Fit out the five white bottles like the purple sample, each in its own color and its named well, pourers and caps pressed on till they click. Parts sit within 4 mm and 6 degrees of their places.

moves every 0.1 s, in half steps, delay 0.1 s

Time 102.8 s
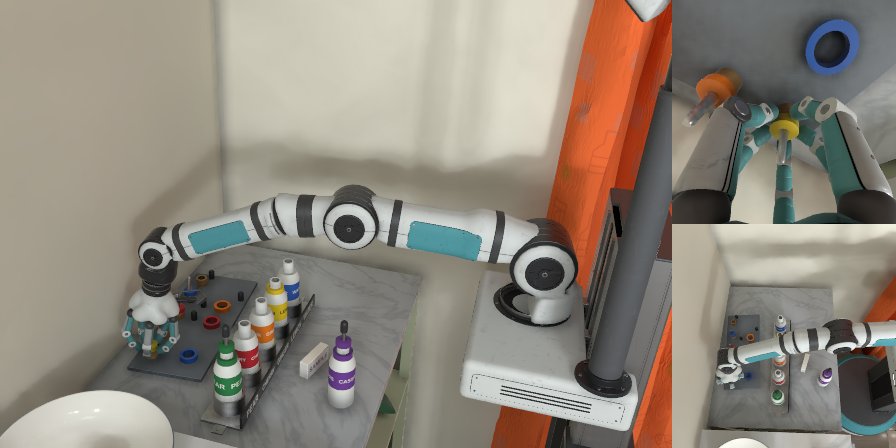C528 R405741556483598503447493415030t500476647i523493647m513519647r487518647l479493647e512650540

Rt500503499i494502498m497495498r502497498l505502498
R504494502t500508497i488504495m493490495r506492495l511504494
R504474502t500511495i483505492m490486492r508488492l516505492
R506448501i484505492l515505492
R516424506i484505492
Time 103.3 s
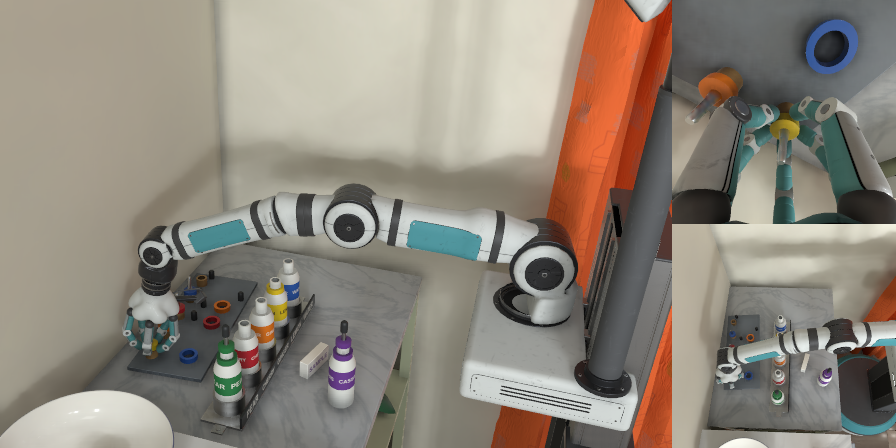C528 R405739556483598503447493415026t500478646i522493646m513518646r488517646l481493646e513648540

R532412512t500510495
R555416523t500511495i482506491m490486492r509488492l516506491
R575432531t500512494i481506490m489485491r510487491l517506490
R588448536501498497500i480506489m489484490r511486490l519507489
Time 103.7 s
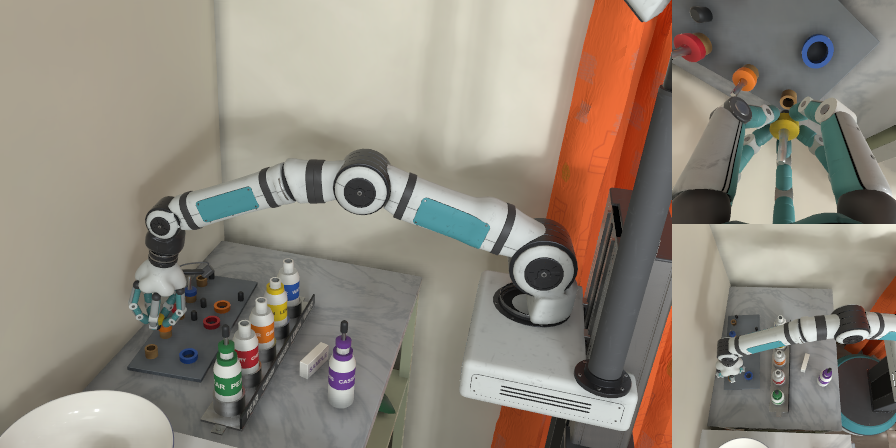C528 R411722558482598503447493415026t500478646i522493646m512517646r488516646l481493646e518628541

R593460536499498496500t500513493i479506488m488483488r511485489l520507488
R594466537499500496500
R595468539r511485490
R595466539499500496500
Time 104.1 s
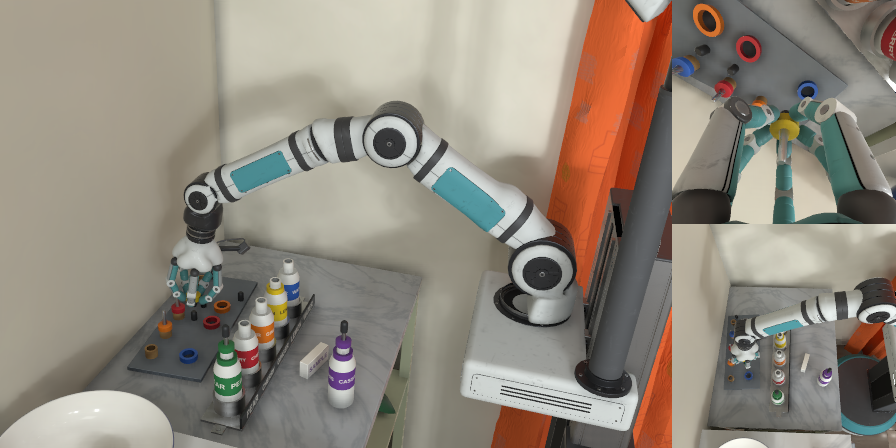C528 R430713566484599502448493415025t500479646i522493646m512517646r488516645l481494646e531607543

R594466537
R592466538
R595468539499500496500
R592470538
